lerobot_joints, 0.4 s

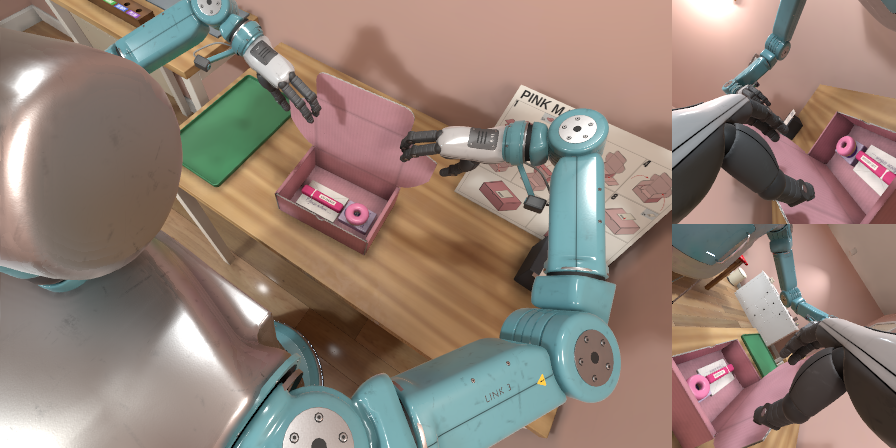R joints 79 41 -58 72 130 -85 -87, 522 -158 1058, 7 45 -89, -39 83 39, 71, tips 15 4 124, 21 89 125, 4 90 125. L joints 66 42 -46 92 114 -71 -66, 501 118 1043, 14 -41 -90, 18 90 -39, 71, tips 15 -4 124, 22 -90 126, 4 -89 125. Torso joints 303. Base. Camera 112 -226 1553, 39 24 -89, 56 -83 2
{"right_j1.pos": 78.8, "right_j2.pos": 40.5, "right_j3.pos": -58.0, "right_j4.pos": 71.6, "right_j5.pos": 129.5, "right_j6.pos": -85.2, "right_j7.pos": -87.4, "right_grip.pos": 74, "right_thumb_x.pos": 14.9, "right_thumb_y.pos": 4.1, "right_thumb_z.pos": 124.4, "right_index_x.pos": 21.5, "right_index_y.pos": 89.3, "right_index_z.pos": 125.3, "right_middle_x.pos": 4.4, "right_middle_y.pos": 90.2, "right_middle_z.pos": 125.2, "left_j1.pos": 65.9, "left_j2.pos": 42.2, "left_j3.pos": -46.2, "left_j4.pos": 92.0, "left_j5.pos": 114.0, "left_j6.pos": -71.4, "left_j7.pos": -65.6, "left_grip.pos": 74, "left_thumb_x.pos": 15.1, "left_thumb_y.pos": -3.8, "left_thumb_z.pos": 124.2, "left_index_x.pos": 21.6, "left_index_y.pos": -89.8, "left_index_z.pos": 125.6, "left_middle_x.pos": 3.7, "left_middle_y.pos": -89.1, "left_middle_z.pos": 125.0, "t1.pos": 303.4, "forward.pos": 0.0, "left.pos": 0.0, "turn_left.pos": 0.0}

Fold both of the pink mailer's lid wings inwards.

{"right_j1.pos": 84.9, "right_j2.pos": 25.8, "right_j3.pos": -59.1, "right_j4.pos": 47.1, "right_j5.pos": 128.1, "right_j6.pos": -99.3, "right_j7.pos": -101.3, "right_grip.pos": 74, "right_thumb_x.pos": 15.0, "right_thumb_y.pos": 4.4, "right_thumb_z.pos": 124.3, "right_index_x.pos": 21.5, "right_index_y.pos": 89.3, "right_index_z.pos": 125.3, "right_middle_x.pos": 4.4, "right_middle_y.pos": 90.3, "right_middle_z.pos": 125.1, "left_j1.pos": 72.5, "left_j2.pos": 34.3, "left_j3.pos": -44.9, "left_j4.pos": 71.1, "left_j5.pos": 119.6, "left_j6.pos": -89.2, "left_j7.pos": -85.2, "left_grip.pos": 74, "left_thumb_x.pos": 15.2, "left_thumb_y.pos": -3.8, "left_thumb_z.pos": 124.2, "left_index_x.pos": 21.6, "left_index_y.pos": -90.0, "left_index_z.pos": 125.5, "left_middle_x.pos": 3.7, "left_middle_y.pos": -88.6, "left_middle_z.pos": 125.1, "t1.pos": 303.4, "forward.pos": -0.2, "left.pos": 0.0, "turn_left.pos": 0.0}
